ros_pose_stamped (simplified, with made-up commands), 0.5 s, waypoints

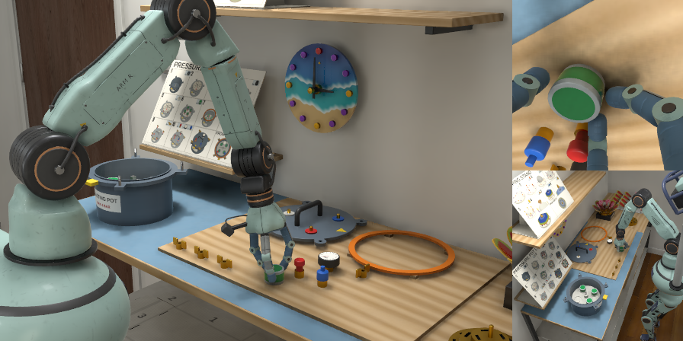R 418 -167 35, 6 -21 -98, 82 56 -7, 43, tips 0 -54 147, 15 8 146, -15 9 147. Base. Camera -560 -1015 658, 70 65 -29, 68 -74 0
pose: {position: {x: 0.4176, y: -0.1674, z: 0.0349}, orientation: {x: 0.461, y: 0.880, z: -0.080, w: 0.075}}
gripper: {position: 0.0433}
thumb: {thumb_x: 0.0000, thumb_y: -0.0542, thumb_z: 0.1470}
index: {index_x: 0.0152, index_y: 0.0082, index_z: 0.1464}
middle: {middle_x: -0.0152, middle_y: 0.0087, middle_z: 0.1471}
base: {forward: 0.0000, left: 0.0000, turn_left: 0.000}

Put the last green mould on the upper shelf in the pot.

pose: {position: {x: 0.4176, y: -0.1674, z: 0.0350}, orientation: {x: 0.465, y: 0.878, z: -0.084, w: 0.072}}
gripper: {position: 0.0331}
thumb: {thumb_x: 0.0000, thumb_y: -0.0472, thumb_z: 0.1460}
index: {index_x: 0.0109, index_y: 0.0065, index_z: 0.1465}
middle: {middle_x: -0.0121, middle_y: 0.0071, middle_z: 0.1472}
base: {forward: 0.0000, left: -0.0003, turn_left: 0.000}
